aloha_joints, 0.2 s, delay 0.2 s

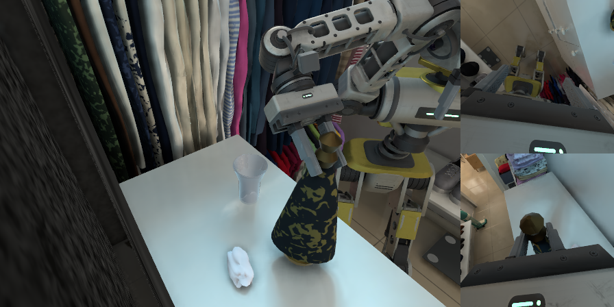R joints 151 -14 117 101 86 91 76, 467 -331 271, 68 45 -58, 55 -83 0, 35. L joints 147 6 -95 84 -33 98 -101, 277 -43 271, 0 0 -100, 0 -100 0, 110. Torso joints 397. Camera 804 -413 559, -75 -15 -64, -19 98 -2
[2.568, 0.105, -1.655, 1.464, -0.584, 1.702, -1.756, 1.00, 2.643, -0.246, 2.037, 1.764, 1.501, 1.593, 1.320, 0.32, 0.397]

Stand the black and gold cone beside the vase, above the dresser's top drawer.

[2.570, 0.107, -1.654, 1.467, -0.584, 1.701, -1.755, 1.00, 2.628, -0.263, 2.065, 1.834, 1.523, 1.583, 1.244, 0.01, 0.397]
